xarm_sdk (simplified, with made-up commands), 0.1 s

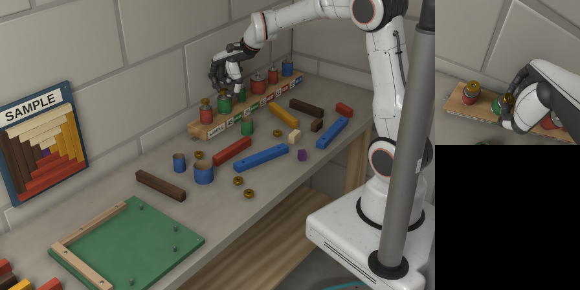R 691 75 97, -1 14 -99, 100 6 0, 11, tips 24 43 155, 25 89 157, 9 61 105, -14 57 94, -30 56 84. Base. Camera -517 894 832, 71 -46 -54, -57 -82 -5
arm.set_servo_cartesian([691.1, 75.2, 97.4, -179.9, -8.3, 93.1])
arm.set_gripper_position(67)
arm.move_thumb(24.0, 43.2, 154.9)
arm.move_index(24.6, 88.9, 157.2)
arm.move_middle(9.0, 61.4, 104.9)
arm.move_ring(-13.9, 56.9, 93.8)
arm.move_little(-30.5, 55.9, 84.3)
base.move(0.0, 0.0, 0.0)

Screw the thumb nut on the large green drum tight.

arm.set_servo_cartesian([691.2, 75.2, 97.0, -179.8, -8.3, 93.1])
arm.set_gripper_position(0)
arm.move_thumb(26.6, 60.7, 146.8)
arm.move_index(28.2, 71.7, 148.0)
arm.move_middle(9.0, 61.4, 100.2)
arm.move_ring(-13.9, 56.9, 89.7)
arm.move_little(-29.5, 55.9, 80.3)
